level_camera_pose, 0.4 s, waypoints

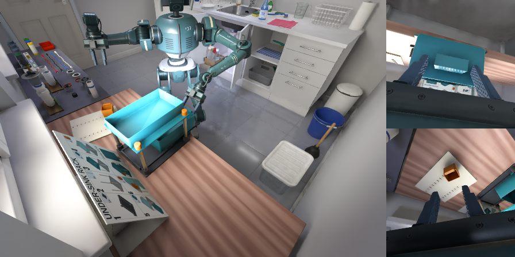R -517 460 967, 1 94 -33, 100 0 3, 42. L -31 668 809, -48 68 -56, 76 0 -65, 79. Base. Camera 742, 0 71 70, 100 0 0
R371615492501594467600500503042 L492667452452568444576500435079 B500500500

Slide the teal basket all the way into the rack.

L492667452452568444576500435043
